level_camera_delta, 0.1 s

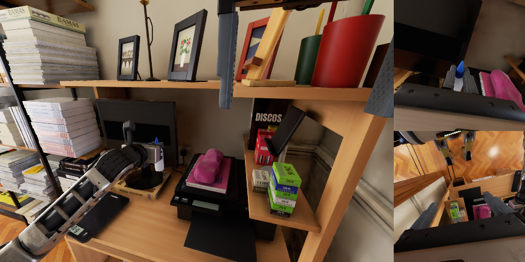R 87 16 130, 0 100 0, -97 0 26, 110. L -147 236 497, 20 21 96, 98 0 -21, 18. Camera 1316, 0 34 94, 100 0 0

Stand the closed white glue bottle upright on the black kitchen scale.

R500500500 L452535501500487500494
